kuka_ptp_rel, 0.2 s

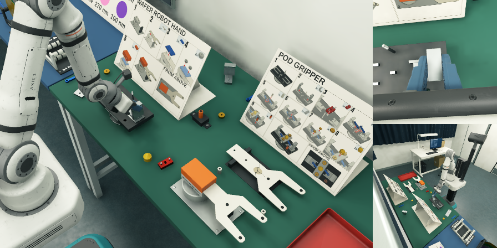R joints -21 31 142 -157 31 -4, 495 120 110, 61 2 -79, 2 -100 -1, 20. Torso joints 605. Base. Camera 26 -741 1142, 41 51 -76, 78 -63 0

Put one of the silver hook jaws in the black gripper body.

PTP_REL {A1 -0.01, A2 -0.09, A3 -0.08, A4 0.30, A5 -0.35, A6 -0.46}
GRIP(34.5)
